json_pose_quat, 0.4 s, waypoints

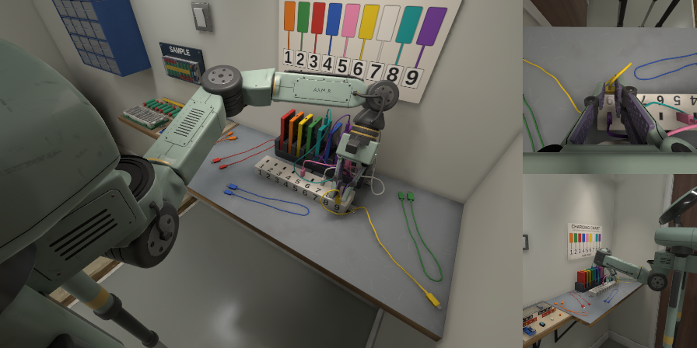R 626 -218 77, -51 0 -86, -1 100 0, 15. Base. Camera 168 -330 534, 58 47 -66, 60 -80 -4
{"arm": {"position": [0.626, -0.218, 0.077], "rotation": [0.264, 0.004, -0.965, 0.000], "gripper": 0.015}, "base": [0.000, 0.000, 0.000]}

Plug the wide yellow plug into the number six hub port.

{"arm": {"position": [0.626, -0.218, 0.095], "rotation": [0.264, 0.030, -0.964, 0.007], "gripper": 0.006}}
